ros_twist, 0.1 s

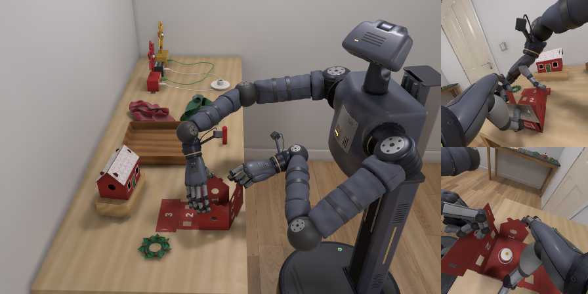R 562 23 97, -38 3 -93, 24 97 -6, 96, tips 15 -36 106, 21 130 107, 4 130 108, -13 131 104, -31 125 83. L 477 6 126, 63 -15 -77, -75 -40 -53, 28, tips 16 -18 107, 16 -77 108, 6 -44 74, -10 -40 66, -21 -39 60. Base. Camera 679 1046 1022, -12 -81 -58, -99 15 -1

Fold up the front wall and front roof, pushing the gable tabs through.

right_twist: {linear: {x: 0.000, y: 0.000, z: 0.000}, angular: {x: 0.00, y: 0.00, z: 0.00}}
right_gripper: {position: 0.096}
right_thumb: {thumb_x: 0.000, thumb_y: 0.000, thumb_z: 0.000}
right_index: {index_x: 0.000, index_y: 0.000, index_z: 0.000}
right_middle: {middle_x: 0.000, middle_y: 0.000, middle_z: 0.000}
right_ring: {ring_x: 0.000, ring_y: 0.000, ring_z: 0.000}
right_little: {little_x: 0.000, little_y: 0.000, little_z: 0.000}
left_twist: {linear: {x: 0.008, y: -0.010, z: 0.001}, angular: {x: 0.03, y: -0.08, z: 0.10}}
left_gripper: {position: 0.027}
left_thumb: {thumb_x: 0.000, thumb_y: 0.000, thumb_z: 0.000}
left_index: {index_x: 0.000, index_y: 0.000, index_z: 0.000}
left_middle: {middle_x: 0.000, middle_y: 0.000, middle_z: 0.000}
left_ring: {ring_x: 0.000, ring_y: 0.000, ring_z: 0.000}
left_little: {little_x: 0.000, little_y: 0.000, little_z: 0.000}
cmd_vel: {linear: {x: 0.000, y: 0.000}, angular: {z: 0.00}}
